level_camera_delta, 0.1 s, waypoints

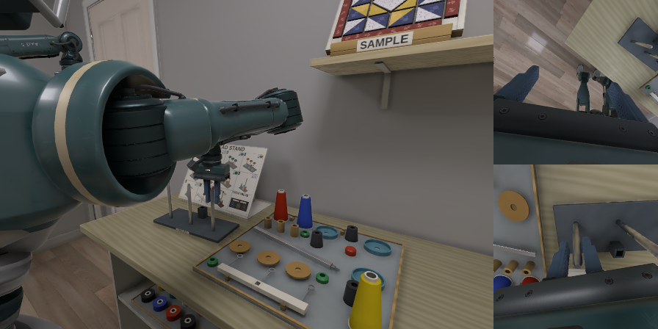R -117 287 754, -1 100 0, -94 -1 33, 22. L -581 -13 850, 0 100 0, 98 0 -20, 110. Base. Camera 1217, 0 22 98, 100 1 0

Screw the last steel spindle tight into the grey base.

R500500500501444499500 L500500500 B500500500
